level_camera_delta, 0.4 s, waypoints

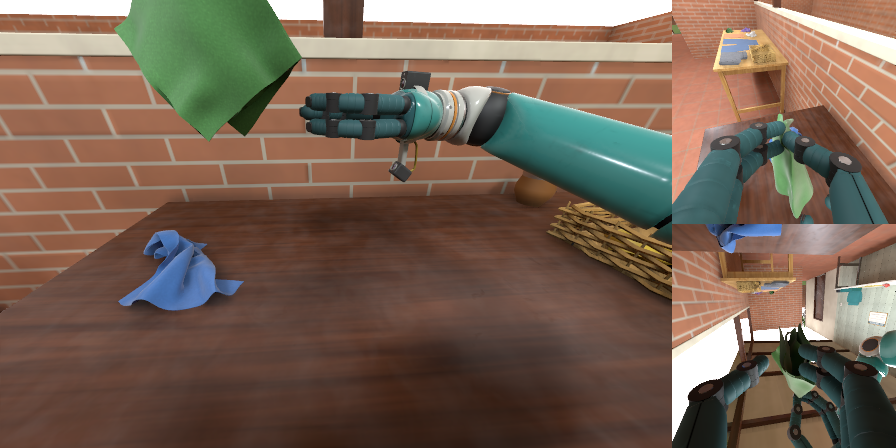R -21 12 283, -96 -3 -26, 26 1 -96, 32, tips 0 -25 146, 12 24 147, -12 24 147. L -89 -122 233, -84 49 22, 26 1 97, 0, tips 0 7 143, 12 -7 145, -12 -6 145. Base. Head 0 29. Camera 260, 0 48 88, 100 0 0

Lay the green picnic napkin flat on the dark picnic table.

R438502488500500500497t500502500i500498500m500498500 L500500500t500493496i500507497m500506497 E500501
